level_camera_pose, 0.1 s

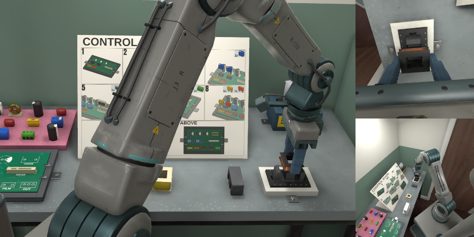R 277 602 769, 1 100 0, -3 0 100, 51. Camera 672, 2 54 84, 100 -3 0
R569650442501600500497500600051

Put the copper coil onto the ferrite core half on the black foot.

R569652442501600500497500600042
